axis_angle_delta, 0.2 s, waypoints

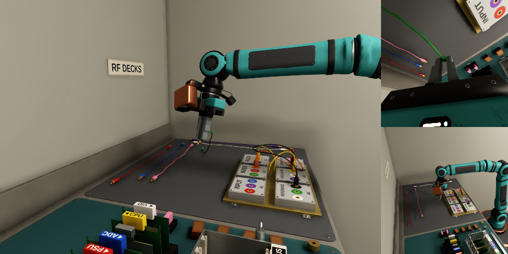R 758 16 163, 13 23 -96, -86 52 1, 12. Base. Camera 520 740 342, 35 -92 -19, -93 -35 -1

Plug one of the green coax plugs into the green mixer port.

position: -4.2 -1.8 0.0; rotation: -0.65 0.44 -0.62 17.0; gripper: 0.0
base: -0.1 0.0 0.0
